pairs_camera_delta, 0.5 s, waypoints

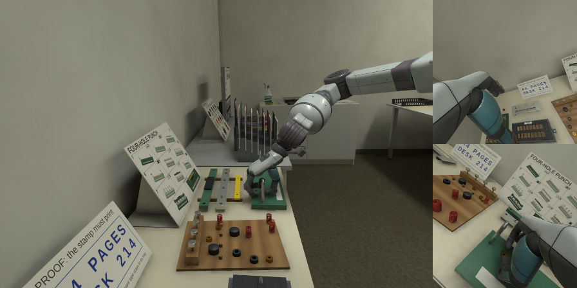R 166 190 1008, 4 96 27, -100 5 -5, 7, tips 24 39 134, 27 78 135, 9 54 91. L 105 -217 358, 5 96 26, 98 -9 18, 119, tips 22 14 152, 30 -130 154, 6 -130 154. Camera 479, -4 -96 -26

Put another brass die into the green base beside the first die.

R: position x=-2 y=-43 z=-19 rotation rx=-0.1 ry=-1.0 rz=-0.3 grip=+6 thumb thumb_x=+0 thumb_y=-4 thumb_z=+0 index index_x=-1 index_y=+4 index_z=+0 middle middle_x=+0 middle_y=+0 middle_z=+2 | L: position x=+0 y=+0 z=+0
